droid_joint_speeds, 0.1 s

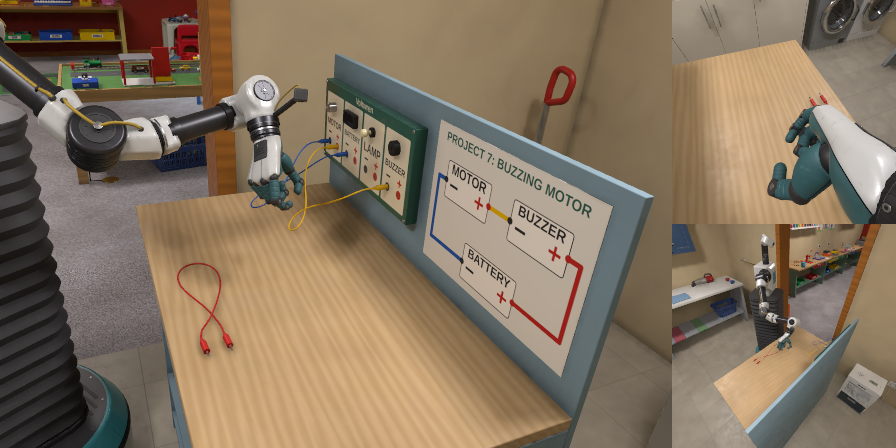R joints 19 47 73 8 -105 153, 363 -687 1006, 34 -40 -85, -92 -34 -21, 18, tips 17 24 106, 17 70 108, 7 43 74, -10 40 66, -21 39 59. Torso joints 445. Base. Camera -392 -1332 1464, 72 52 -45, 60 -80 5

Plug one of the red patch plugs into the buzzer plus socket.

[-0.02, 0.01, 0.04, 0.02, -0.02, 0.02, 0.81, 0.000, 0.000, 0.000, 0.000, 0.000, 0.000, 0.000, 0.000, 0.000, 0.000, 0.000, 0.000, 0.000, 0.000, 0.000, 0.000, -0.044, 0.062, -0.57]
